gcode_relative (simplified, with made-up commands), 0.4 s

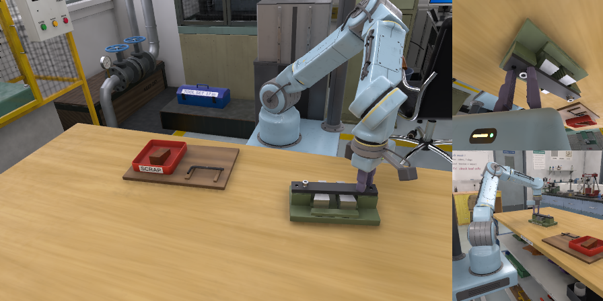R 518 279 76, 1 1 -100, 87 -49 0, 20. Camera 1150 225 549, -78 -32 -53, -34 94 -7

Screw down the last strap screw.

G91 G1 X2.3 Y-6.3 Z16.1 A0.0 B0.0 C9.2 S19.9
